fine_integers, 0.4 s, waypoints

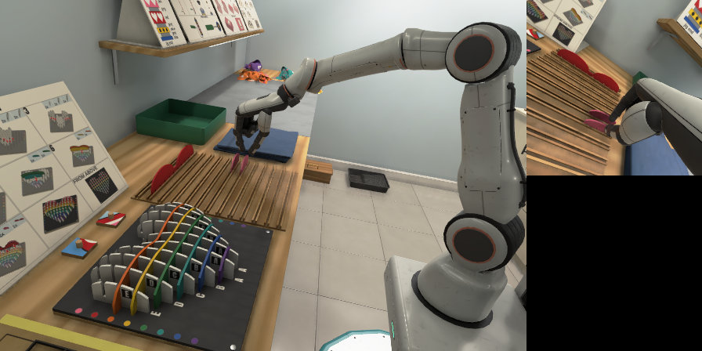R 650 -277 901, 9 0 -100, 100 -1 9, 0, tips 22 51 177, 23 81 178, 9 62 105, -14 57 94, -31 56 84. Base. Camera 407 641 1302, 17 -87 -46, -96 -25 12
65002,-27669,90094,21852,21676,1016,0,2179,5066,17721,2297,8138,17806,900,6213,10525,-1403,5721,9359,-3063,5565,8446,0,0,0

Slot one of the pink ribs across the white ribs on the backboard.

65069,-27478,89901,21857,21680,1018,46,2184,5073,17722,2289,8139,17804,898,6216,10538,-1398,5702,9325,-3047,5565,8418,2,7,1
